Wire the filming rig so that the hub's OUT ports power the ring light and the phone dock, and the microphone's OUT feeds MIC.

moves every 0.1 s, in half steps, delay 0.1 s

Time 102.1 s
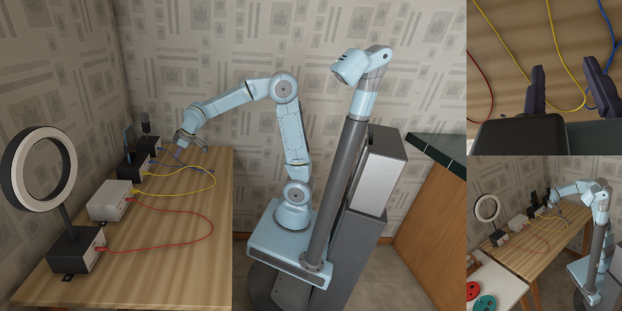C529 R448624463457590500501500600040e545546454

hold
hold
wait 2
R502500501
hold
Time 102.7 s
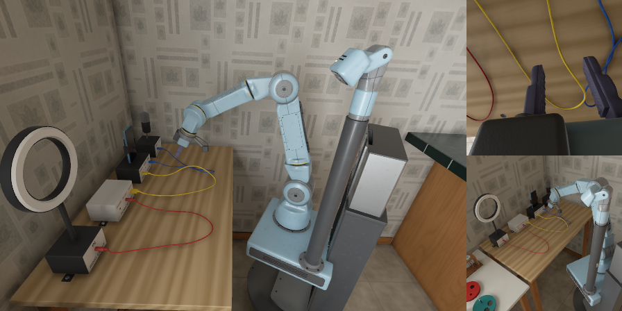C529 R448624463458591500501500600040e545546454

R500500500
hold
hold
hold
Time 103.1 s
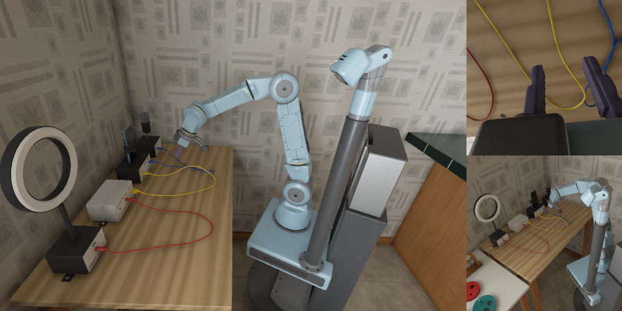C529 R449624463458591500501500600040e545546454

hold
hold
hold
hold
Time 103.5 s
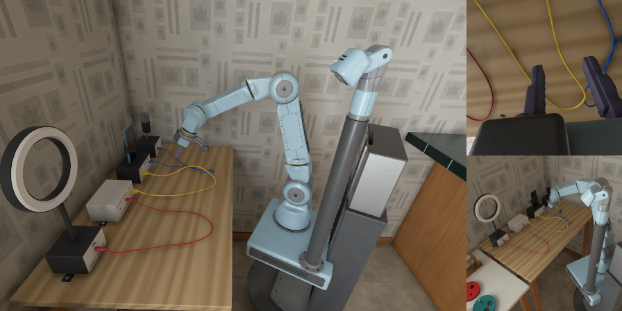C529 R448624463458591500501500600040e545546454

done
